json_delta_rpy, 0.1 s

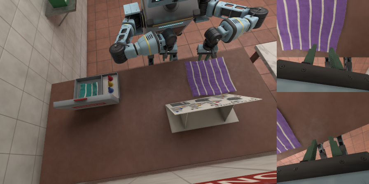R 363 -67 952, 0 0 -100, -23 -97 0, 34. L 421 164 951, 0 0 -100, -24 -97 0, 35. Base. Camera 997 -278 1816, -44 -3 -90, 16 98 -11

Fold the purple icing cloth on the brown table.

{"base": {"forward": -3.9, "left": 13.7, "turn_left": 1.4}}
